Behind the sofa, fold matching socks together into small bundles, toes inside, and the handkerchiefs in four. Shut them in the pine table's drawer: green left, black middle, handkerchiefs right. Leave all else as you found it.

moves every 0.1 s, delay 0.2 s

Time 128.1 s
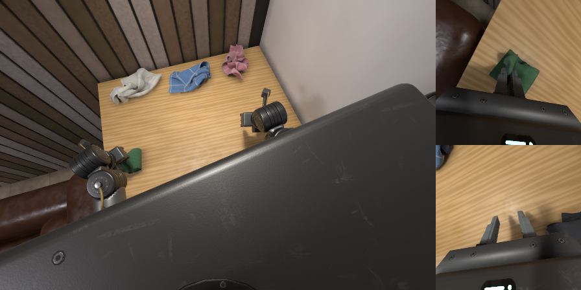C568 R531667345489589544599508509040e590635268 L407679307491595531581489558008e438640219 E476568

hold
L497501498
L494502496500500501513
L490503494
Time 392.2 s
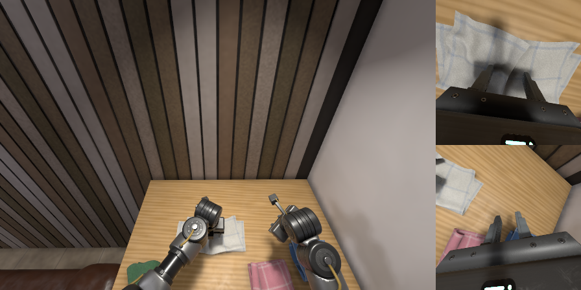C538 R554664345500585553571463560030e573649248 L492696349500599516600500499062e452639274 E500538

L500506499
hold
L499505500
hold
hold
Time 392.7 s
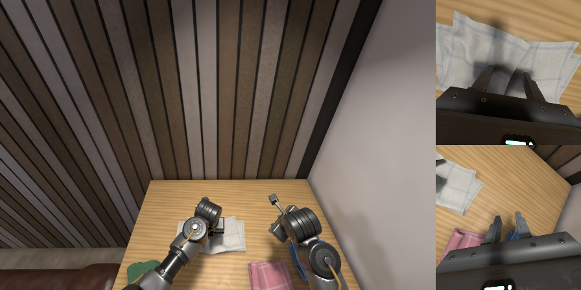C538 R554664346500585553571463560030e573649248 L492696349500599516600500499062e452639274 E500538

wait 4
L500505500500500501492
hold
hold
L499504499
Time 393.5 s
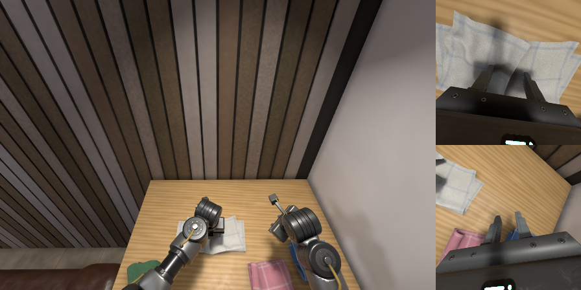C538 R554664346500585553571462560030e573649248 L492696349500599516600500499061e452639274 E500538

L498505499
hold
L498505499499500500495
hold
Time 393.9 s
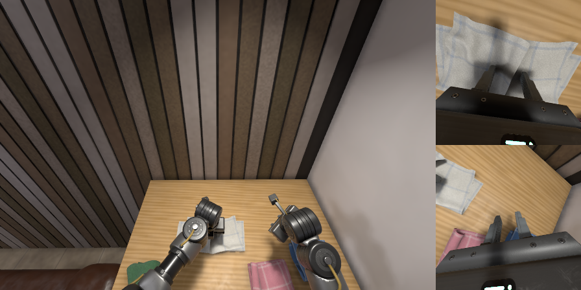C538 R554664346500585553571463560030e573649248 L492696349500599516600500499054e452639274 E500538

hold
L499505499500500501500
L499505499500500501494
hold
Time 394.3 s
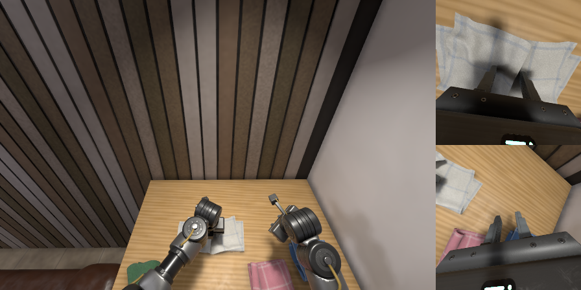C538 R554664346500585553571463560030e573649248 L492696349500599516600500499049e452639274 E500538

hold
hold
L498505500500500500494
hold
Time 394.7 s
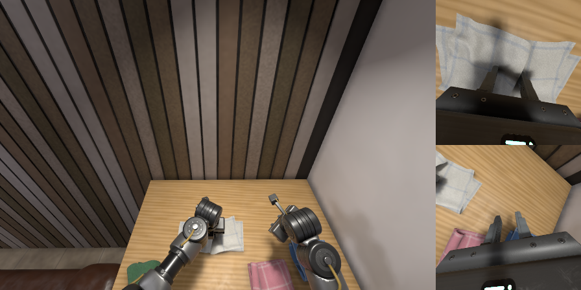C538 R554664346500585553571463560030e573649248 L492696349500599516600500498044e452639274 E500538

hold
hold
L499505499499500501494
hold
hold
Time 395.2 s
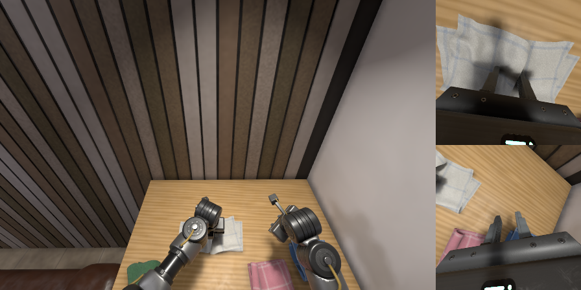C538 R554664346500585553571463560030e573649248 L492696349500599516600500498033e452639274 E500538

hold
L498505499500500500494
hold
hold
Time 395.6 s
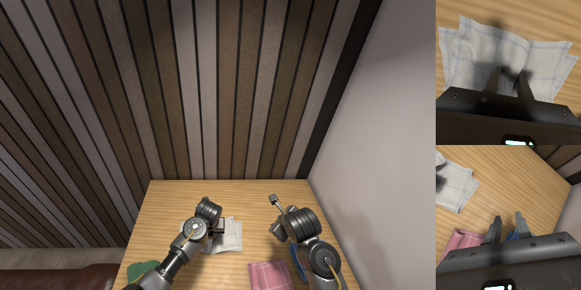C538 R554664346500585553571463560030e573649248 L492696349500599516600500498027e452639274 E500538

hold
L499505499499500501495
hold
hold
L499505500500500500500
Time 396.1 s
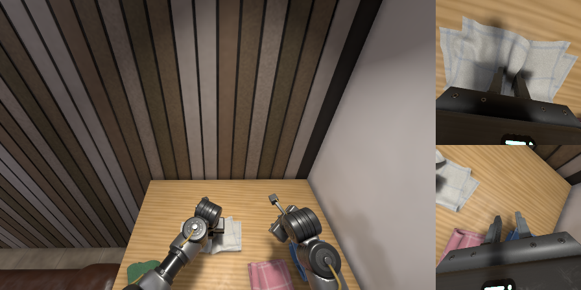C538 R554664346500585553571463560030e573649248 L492696349500599516600500498022e452639274 E500538

L499505500500500500493
hold
hold
hold
